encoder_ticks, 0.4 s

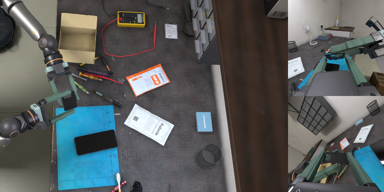R joints 47 40 -34 106 46 -44 -114, 620 -141 204, 84 50 -22, 17 -63 -76, 69. L joints 84 14 -84 65 -45 23 131, 617 -128 194, 36 -91 -21, -92 -38 10, 55. Torso joints 199. Camera 652 -666 1574, 16 37 -91, 99 -5 16
2587,2502,1663,3258,2566,1545,755,69,3004,2211,1091,2789,1541,2307,3544,55,199

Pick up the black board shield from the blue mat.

2587,2502,1663,3258,2566,1545,755,67,3005,2212,1090,2789,1541,2307,3544,49,199
